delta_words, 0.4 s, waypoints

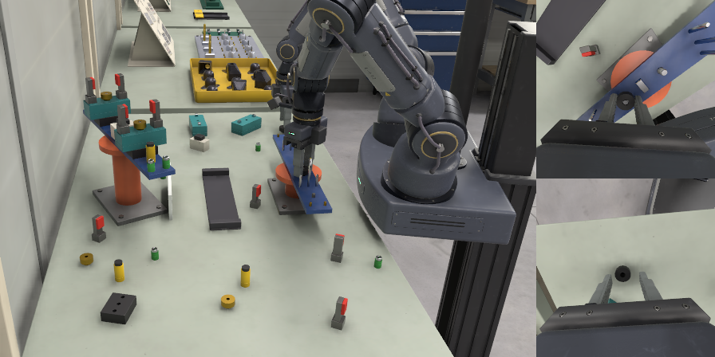R 82 645 1676, 0 100 0, 17 0 -99, 49. L 108 589 1220, 0 100 0, 60 0 80, 30. Base. Camera 1536, 2 45 89, 100 -4 0

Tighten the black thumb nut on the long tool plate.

R left 1 L right 0 tipaway 0 open 15 B500500500
